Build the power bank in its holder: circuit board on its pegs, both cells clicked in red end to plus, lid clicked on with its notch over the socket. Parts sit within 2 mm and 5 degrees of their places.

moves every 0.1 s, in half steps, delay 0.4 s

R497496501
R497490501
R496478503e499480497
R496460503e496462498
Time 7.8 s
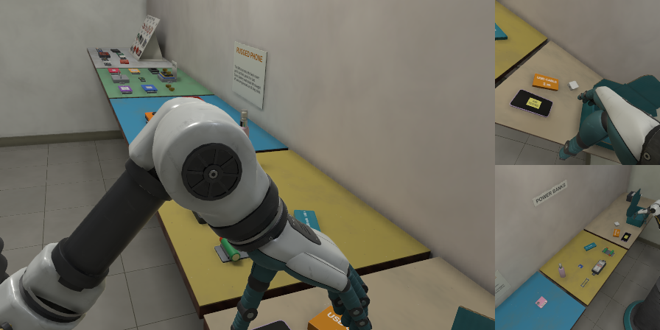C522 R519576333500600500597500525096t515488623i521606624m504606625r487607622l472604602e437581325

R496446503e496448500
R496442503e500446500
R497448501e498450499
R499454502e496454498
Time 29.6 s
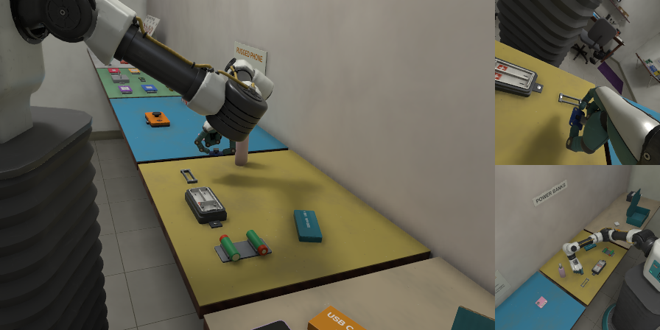C522 R487603517500600500400500496021t517522607i517572607m506545563r490542556l478542552e499550443

B509512453
B511515444
B512517437
B513517431
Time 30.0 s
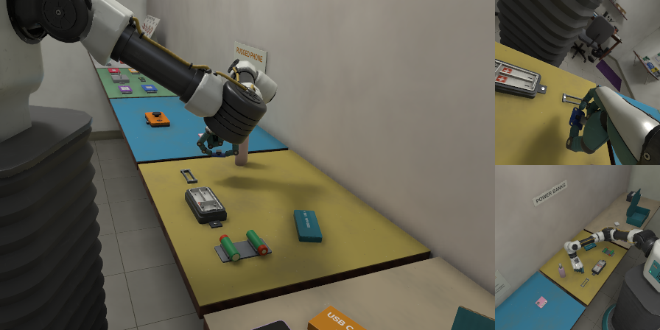C522 R489603513500600500400500501021t517522607i517572607m506545563r490542556l478542552e497549439

B514518427
B515520423
B516521420
Rt499506498i501494499r500501499l500500499 B516521417
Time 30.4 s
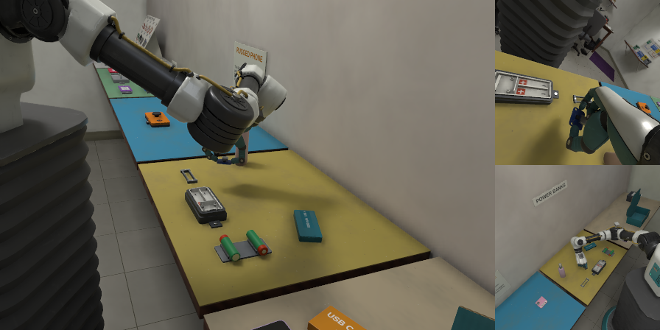C522 R494603499500600500401500517021t517522607i517572607m506545563r490542556l478542552e490549425

B516520418
B516521419
B516520421
B515519424
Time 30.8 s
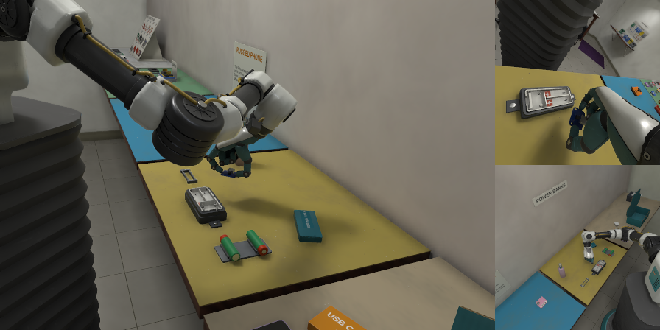C522 R498603479500600500408500539021t517522607i517572607m506545563r490542556l478542552e477549408

B514518429
B512517436
B511515442
B510513450
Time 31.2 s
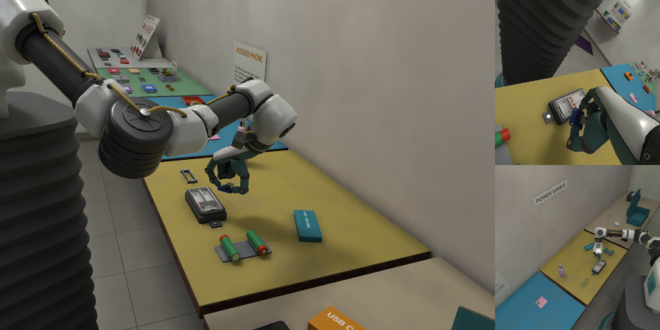C522 R496603458500600500420500560021t516522607i517572608m506545563r490543556l478542551e460549393

B508511459
B506508468
B504505478
B502503487
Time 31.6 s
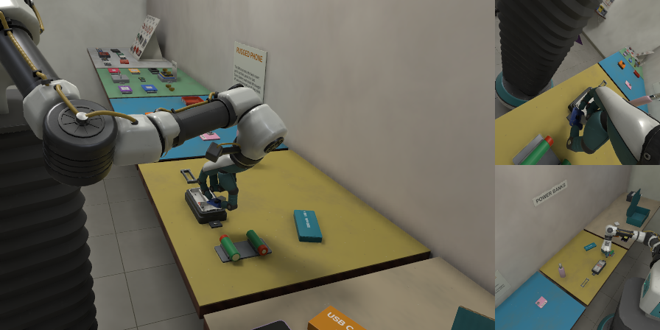C522 R492603441500600500433500574021t516522607i517572608m506545563r490543556l478542551e443549385

hold
hold
hold
R497498510500514500500
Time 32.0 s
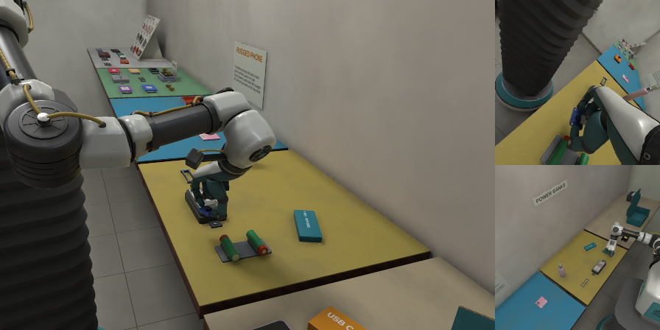C522 R488603433500600500441500581021t516522607i517572608m506545563r490543556l478542551e434549382

R497498519500530500500
R497500528500548500500
R498500532500560500500
R498502535500566500500
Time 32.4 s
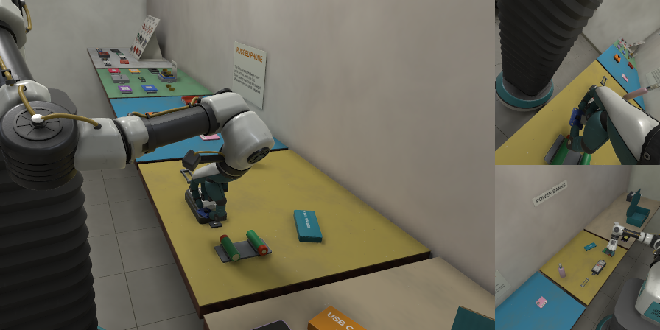C522 R488603432500600500442500581021t516522607i517572608m506545563r490543556l478542551e433549382

R498502537500568500500
R498504539500568500500
R498504539501568498500
R498502539501566498500
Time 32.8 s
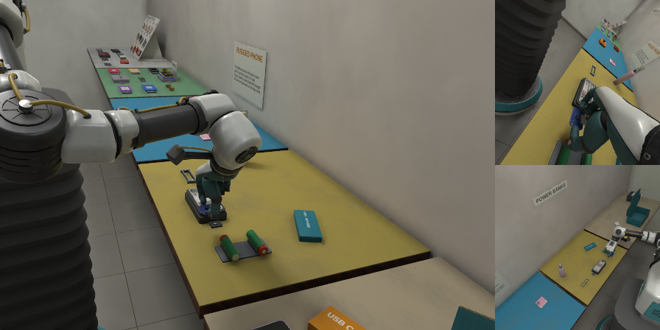C522 R488604437500600500469500595021t516522607i517572608m506545563r490543556l478542551e430543376

R498502541501566498500
R498502541501568498500
R498502539501570498500
R499502538500566500500
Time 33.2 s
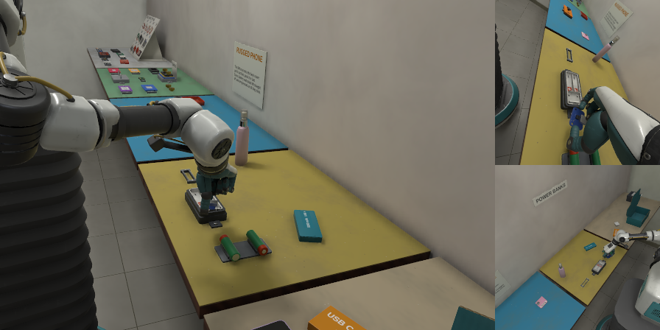C522 R487605444500600499517501598021t516522607i517572608m506545563r490543556l478542551e427535370

R499504538500564500500
R500508536498562499500
R500516536497562501500
R497524528497548501500
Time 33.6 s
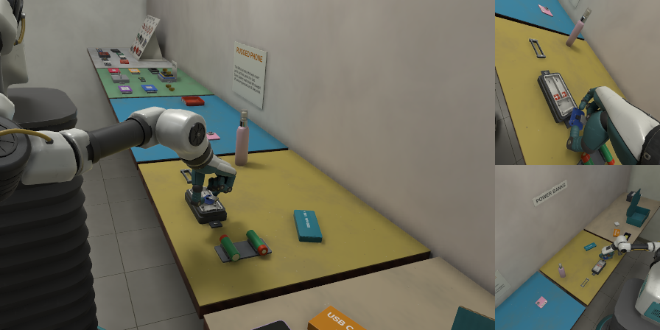C522 R487606452500600500560500580021t516522607i517572608m506545563r490543556l478542551e415556377

R497530521497530501500
R497524510497514501500
hold
hold
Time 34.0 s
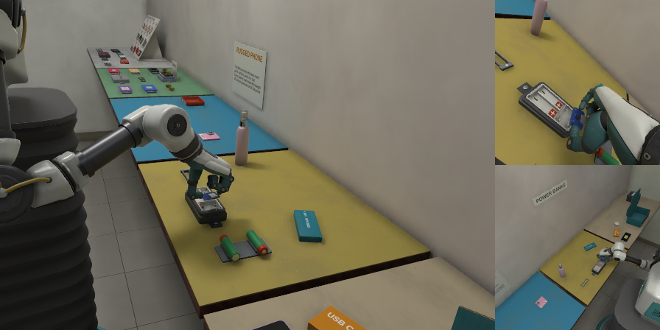C522 R487607459500600501589499545021t516522607i517572608m506545563r490543556l478542551e402583405

hold
hold
R501500503500502500500
R501502503500504500500
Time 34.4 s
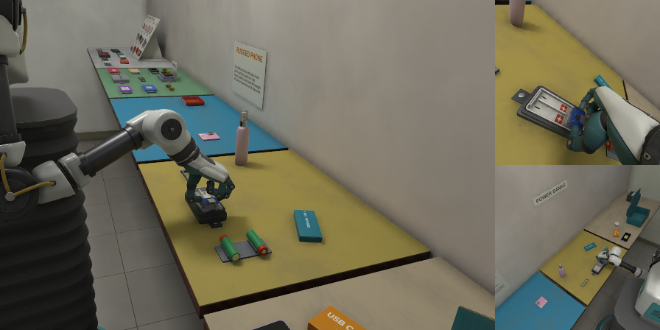C522 R487612461500600500595500532021t516522607i517572608m506545563r490543556l478542551e397588417

R501506503500504500500
R499508502
R499508502
R499508502
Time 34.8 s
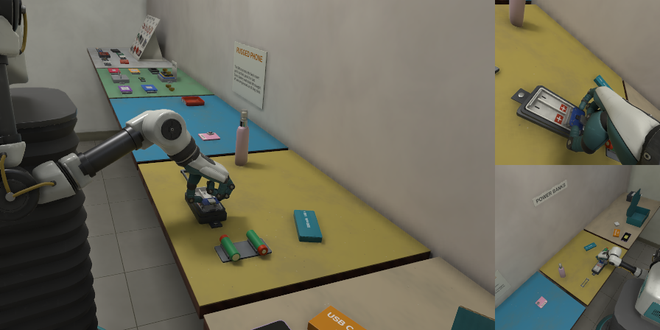C522 R487612461500600500595500532021t516522607i517572608m506545563r490543556l478542551e397588418

R499504502
hold
hold
Rt500503500i500497499
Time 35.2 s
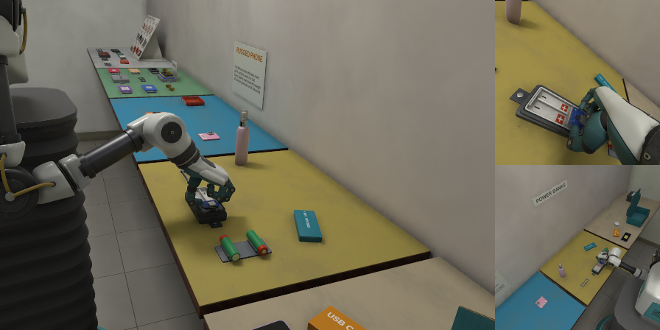C522 R487614461500600500595500530021t516522607i517572608m506545563r490543556l478542551e396588419

Rt500499500i500499500
Rt500498500i500502500
Rt499496500i499505500
Rt499495500i499507500m500499503r500499502l500499501
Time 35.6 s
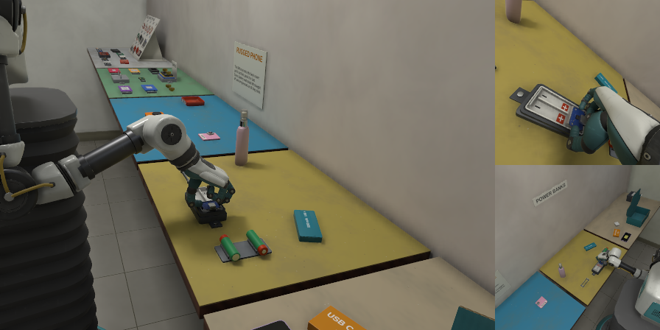C522 R487615461500600500595500530021t516522607i517572608m506545563r490543556l478542551e396588419

Ri499506500m500500506r500497503l501497503
Ri499504500m500500506r500498506l500499504
Ri500501500m500500506r500499504l501499503
R499494502i500499500m500500505l501500506
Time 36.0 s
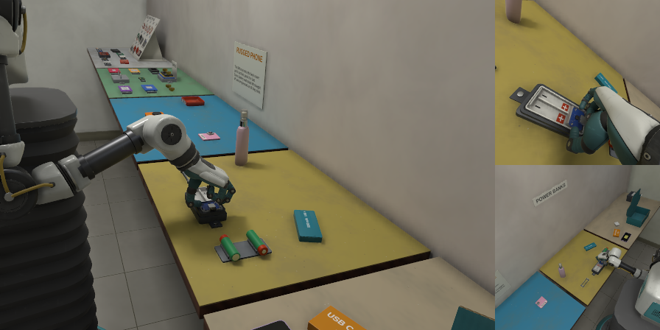C522 R487615461500600500595500530025t516519607i516575608m506545563r490543556l478542551e396588419

R499486502m500500504r500500502
R499472502r500500502
R499458502i500499500r500500502
R499460502m500500501r500500502
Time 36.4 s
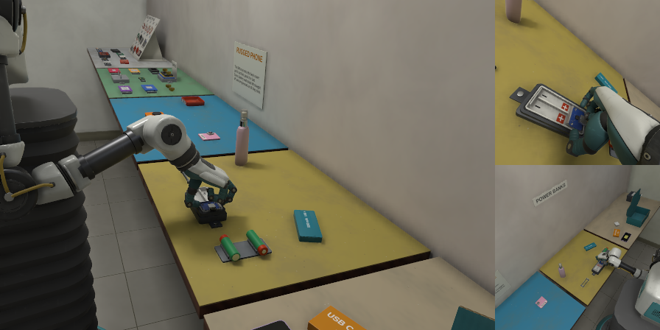C522 R487615461500600500595500530030t515517607i516579608m506544571r490540561l478540555e396588419

R501476503r500500502
Rr500500502
hold
hold
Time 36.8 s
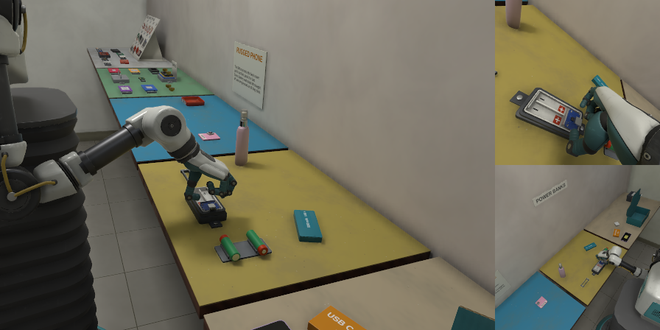C522 R487609461500600500595500530029t515517607i516578608m506544574r490540564l479539559e397588418

hold
Rt501498504i499503505
Rt504491512i499512514
Rt500482516i499521515
Rt497476512i500522509
Rt499482505
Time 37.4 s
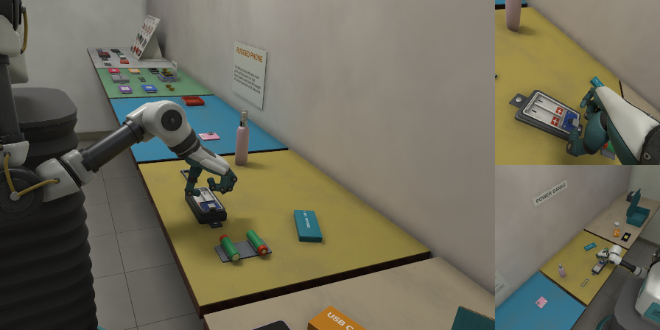C522 R487608461500600500595500530029t515517607i516578608m506544574r490540566l479539559e399588418

Rt499489500i501505500
Ri501501500
hold
hold
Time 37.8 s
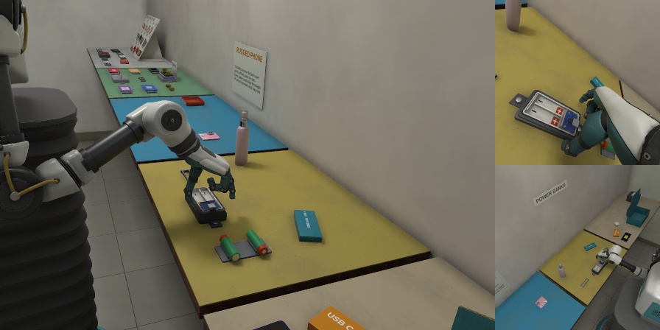C522 R487608461500600500595500530064t515495624i514603624m506544574r490540566l479539559e399588418

R499494502t500502500i500499500
R500480496500506500500t500508501i500496501
R504466488501516498500i500492501
R511468472500536500500t500507502i500491502
R517478457500552500500t500502501i500496501
